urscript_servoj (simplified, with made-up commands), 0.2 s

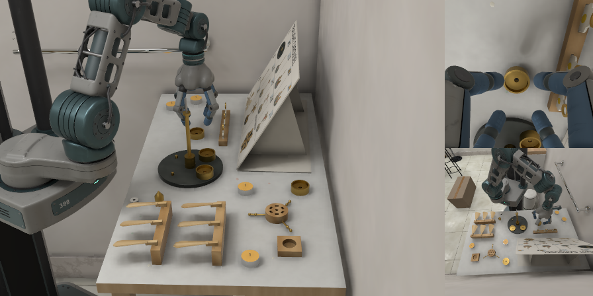R joints -18 -71 26 98 4 59 97, 233 444 67, 3 -5 -100, 98 -18 4, 59, tips 0 -39 157, 39 0 157, 0 39 157, -39 0 158. Torso joints 578. Base. Camera 1058 -693 803, -47 72 -52, 85 53 -3
servoj([-0.3213, -1.2453, 0.4565, 1.7102, 0.0668, 1.0252, 1.6929])
rq_move(161)
set_thumb([0.000, -0.039, 0.157])
set_index([0.039, 0.000, 0.157])
set_middle([0.000, 0.039, 0.157])
set_ring([-0.039, 0.000, 0.158])
set_torso([0.578])
set_base([0.000, 0.000, 0.0000])

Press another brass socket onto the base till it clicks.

servoj([-0.3274, -1.2481, 0.4638, 1.7098, 0.0617, 1.0166, 1.6868])
rq_move(160)
set_middle([0.000, 0.039, 0.158])
set_base([0.000, 0.000, -0.0003])
